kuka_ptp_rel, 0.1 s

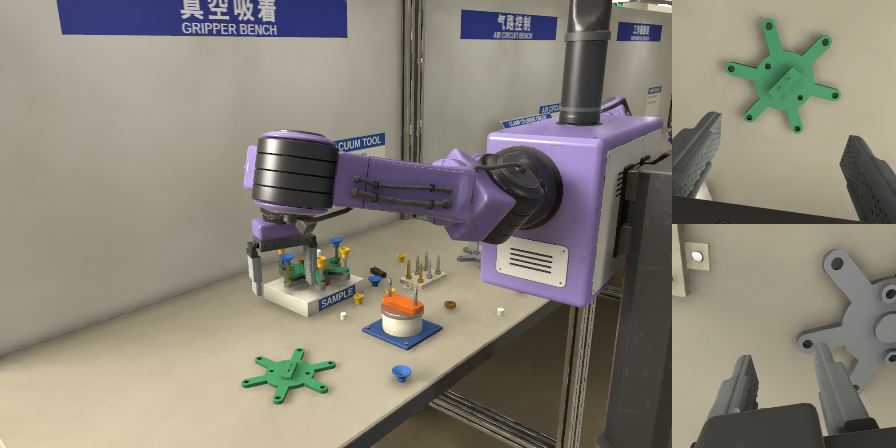R joints 129 76 28 107 -66 -77 34, 435 -419 82, -1 1 -100, 22 -98 -1, 46. L joints 127 67 50 116 -52 -94 48, 449 299 197, 0 0 -100, 40 92 0, 94. Torso joints 834. Base. Camera -254 926 585, 64 -71 -29, -75 -67 -3

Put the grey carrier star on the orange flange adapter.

R: PTP_REL {A1 -1.06, A2 -0.14, A3 -0.12, A4 -3.83, A5 1.05, A6 0.94, A7 -5.20}
